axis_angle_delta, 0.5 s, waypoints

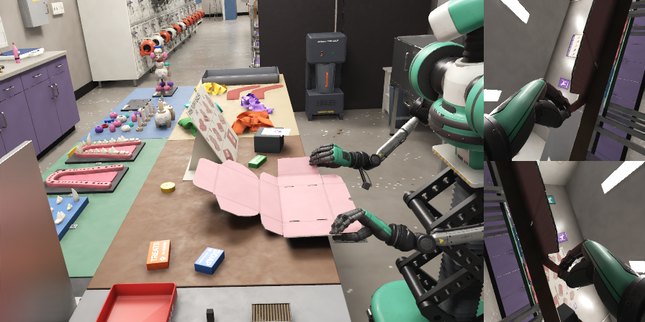R 454 -236 836, 94 -24 -26, 35 57 74, 0, tips 15 39 124, 21 52 124, 8 53 124, -12 50 121, -27 51 109. L 459 228 836, 94 20 -27, -33 59 -73, 0, tips 15 -39 124, 21 -52 125, 4 -51 125, -12 -49 121, -28 -49 109. Base. Camera 663 1177 1476, 4 -92 -40, -100 -2 -5

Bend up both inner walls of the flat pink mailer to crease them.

right position: 3.7 1.9 0.7; rotation: -1.00 0.05 0.01 20.7; thumb: 0.7 4.1 -2.5; index: -0.1 -2.0 -1.0; middle: -0.4 -0.8 -0.3; ring: 0.0 -0.1 0.0; little: -0.1 0.1 0.0
left position: 3.8 -2.0 0.8; rotation: 1.00 0.02 -0.02 21.0; thumb: 0.6 -3.9 -2.3; index: -0.2 2.5 -1.3; middle: 0.0 0.8 -0.4; ring: 0.1 0.3 -0.1; little: 0.0 0.0 0.0
base: 0.0 0.0 0.0
